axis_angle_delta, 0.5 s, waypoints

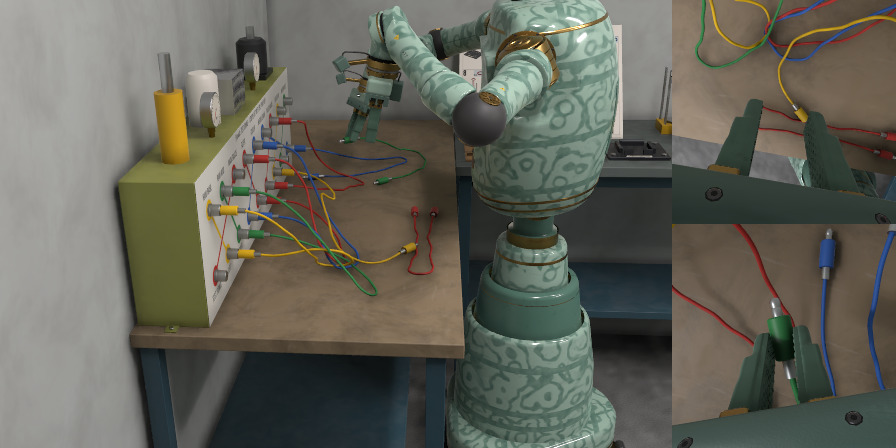R 466 -198 949, 36 22 -91, 49 -87 -1, 16. L 372 327 1112, 18 0 -98, 0 -100 0, 34. Base. Camera 249 1916 1586, 12 -91 -39, -99 -11 -3

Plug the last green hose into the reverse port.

right position: 7.4 4.2 0.6; rotation: 0.00 0.01 -1.00 27.2; gripper: 0.0
left position: 0.0 0.0 0.0; rotation: -0.81 -0.40 -0.42 0.1
base: 0.0 0.0 0.0
